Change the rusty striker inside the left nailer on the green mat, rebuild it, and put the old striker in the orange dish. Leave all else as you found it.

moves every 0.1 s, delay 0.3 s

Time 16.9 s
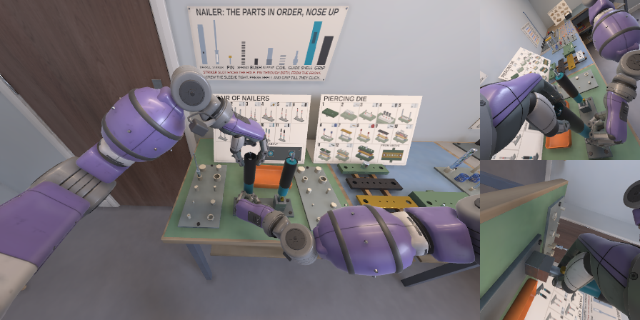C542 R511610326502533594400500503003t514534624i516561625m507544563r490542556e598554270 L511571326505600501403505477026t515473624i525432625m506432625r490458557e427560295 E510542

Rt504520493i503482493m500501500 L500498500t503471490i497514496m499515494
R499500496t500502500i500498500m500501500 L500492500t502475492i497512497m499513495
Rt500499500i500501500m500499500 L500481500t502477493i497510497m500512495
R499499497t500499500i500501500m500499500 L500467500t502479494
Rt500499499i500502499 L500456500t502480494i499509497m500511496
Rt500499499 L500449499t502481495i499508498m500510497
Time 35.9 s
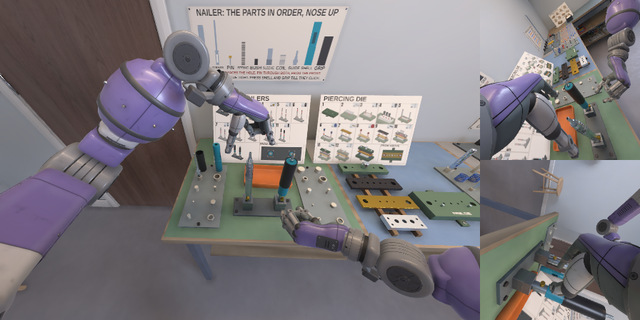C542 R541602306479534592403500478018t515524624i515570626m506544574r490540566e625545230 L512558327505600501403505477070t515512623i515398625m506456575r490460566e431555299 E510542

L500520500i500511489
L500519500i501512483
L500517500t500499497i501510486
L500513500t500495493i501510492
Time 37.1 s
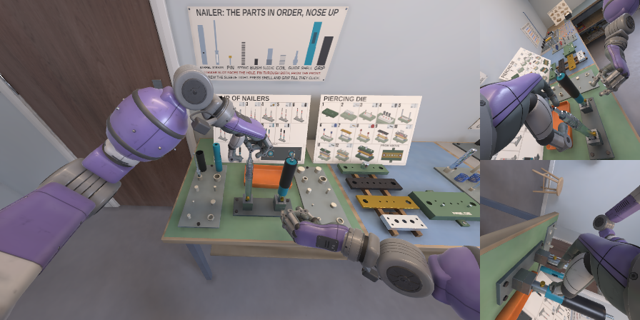C542 R541602306479534592403500477018t515524624i515570626m506544574r490540566e625545230 L512570327505600501403505477020t516480607i517434608m506456574r490460566e429561296 E510542

Lt500499500i500505500m500500501r500500501
Lt500497501i500504501m500500501r500500501
Lt500496500i500504501m500500502
Lt501495500i501505500
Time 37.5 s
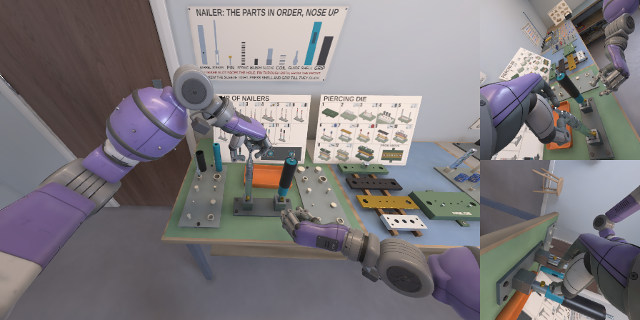C542 R541602306479534592403500478018t515524624i515570626m506544574r490540566e625545230 L512570327505600501403505477014t517476606i518438607m506456572r490460564e429561296 E510542

Lt501495500i501505500
Lt501495500i501505500
Lt500496500i500505500
Lt500496500
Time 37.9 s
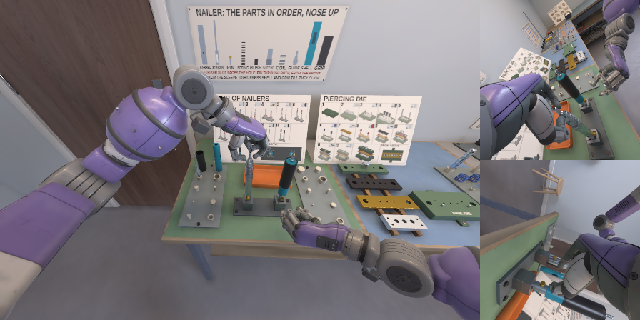C542 R541602306479534592403500478018t515524624i515570626m506544574r490540566e625545230 L512570327505600501403505477006t517471606i519443608m506457574r490460566e429561296 E510542

Lt500500499i500501499
Lt501498498i501503497m500500499r500500499
Lt500497498i501504497m500500497r500500497
L500499500
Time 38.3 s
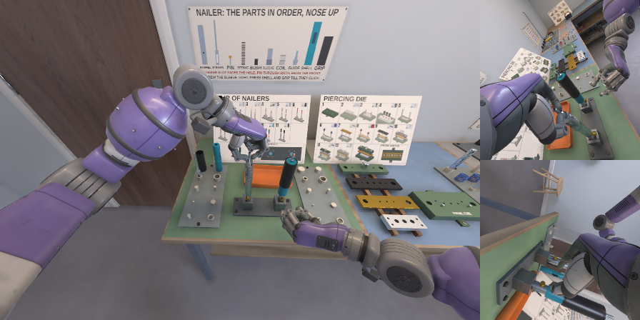C542 R541602306479534592403500478018t515524624i515570626m506544574r490540566e625545230 L512570328505600501403506477001t517467607i519446609m506457574r490460566e429561296 E510542

L500496500m500500497r500500497
L500490500m500500497r500500497
L498486499m500500497
L490486496m500500497r500500497e491491500
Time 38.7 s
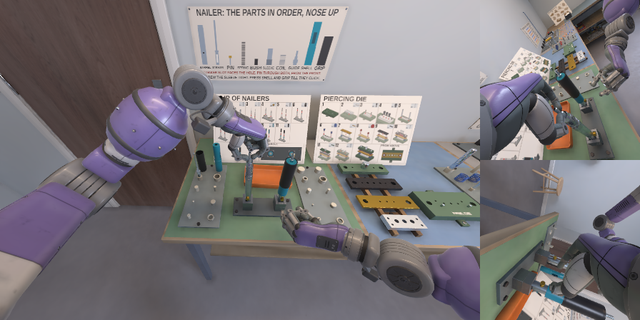C542 R541602306479534592403500477018t515524624i515570626m506544574r490540566e625545230 L512570327505600501403505477000t518466607i519446608m506457571r490460564e429561296 E510542

L480492493e481495494
L470507490m500500497r500499498e470504484
L464523487
L466538487
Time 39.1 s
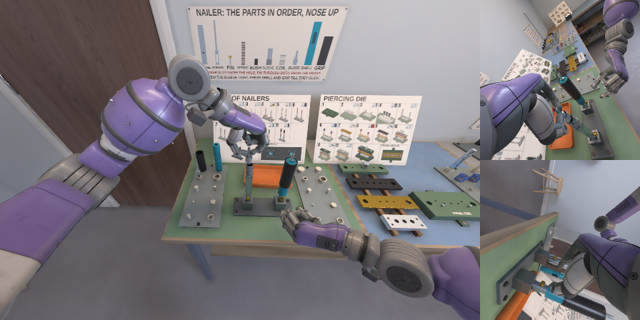C542 R541602306479534592403500477018t515524624i515570626m506544574r490540566e625545230 L509565326505600502403506477000t518466607i519446608m506456568r490460560e425558296 E510542

L471547489m500499499r500499499
L475551491
L477551492
L477553491
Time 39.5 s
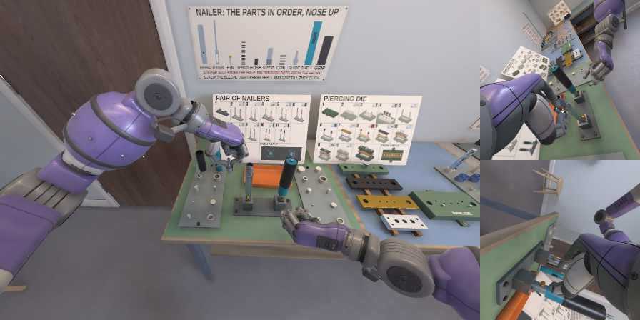C542 R541602306479534592403500477018t515524624i515570626m506544574r490540566e626545230 L496576322505600502403506477000t518466607i519446608m506456565r490459559e411564284 E510542

L477553491
L480550493
L485545495
L492533497
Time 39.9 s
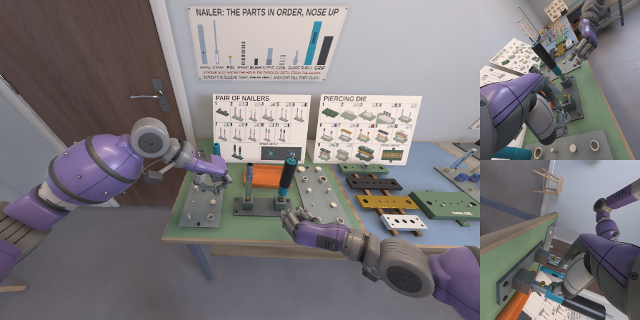C542 R541602306479534592403500477018t515524624i515570626m506544574r490540566e626545230 L486598318505600501403506477001t518466607i519446608m506455565r490458558e401568270 E510542

L497520499
L500509500500500500500
L501503500
hold
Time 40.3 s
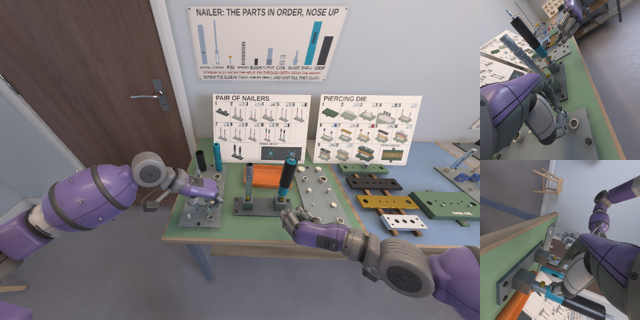C542 R541602306479534592403500477018t515524624i515570626m506544574r490540566e626545230 L481614316505600501403506477001t518466607i519446608m506455565r490458558e399571264 E510542

hold
L501500500
L501501500
L501503500
L500505499
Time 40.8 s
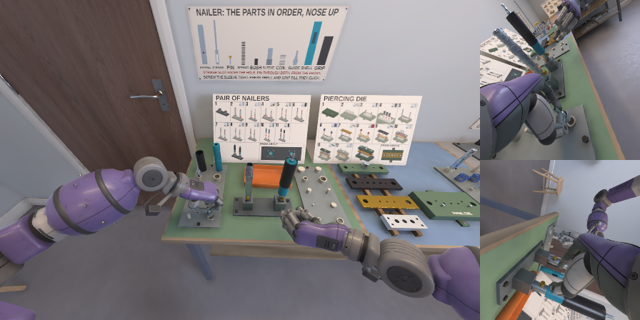C542 R541602306479534592403500478018t515524624i515570626m506544574r490540566e626545230 L481616316505600501403506477001t518466607i519446608m506455565r490458558e399571264 E510542

L500506499
L500506500
L500505500
L500504500
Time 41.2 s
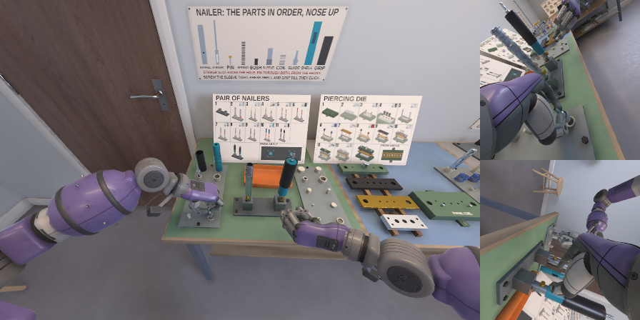C542 R541602306479534592403500478018t515524624i515570626m506544574r490540566e626545230 L481617316506600501403506477001t518466607i519446608m506455565r490458558e399572264 E510542

L500503500
L500503500
hold
hold
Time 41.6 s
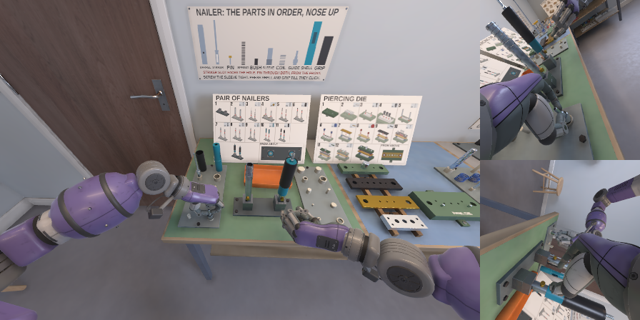C542 R541602306479534592403500478018t515524624i515570626m506544574r490540566e626545230 L481619316505600501403506477001t518466607i519446609m506455565r490458558e400573263 E510542

hold
L500500500t500499499i500503499
L500501500t500500499i500501500
L500500500t500501500i500499500
